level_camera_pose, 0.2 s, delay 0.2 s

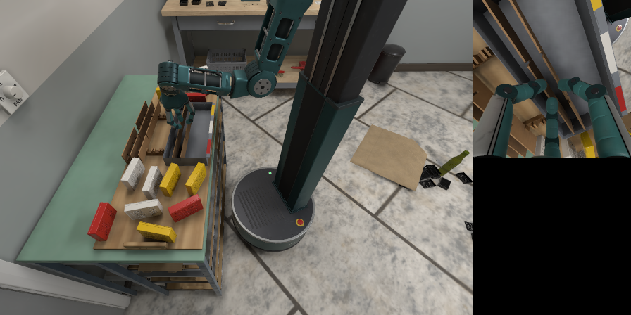R -214 568 630, 7 100 3, 52 0 -85, 24, tips 0 -18 152, 16 9 153, -20 12 152. Base. Camera 1505, -1 78 62, 100 1 0
R447642407507600503552500415024t500500500i500500500m500500500 B500500500

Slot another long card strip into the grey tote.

R422639407502600501550500414021t500501500i499500500m503498500
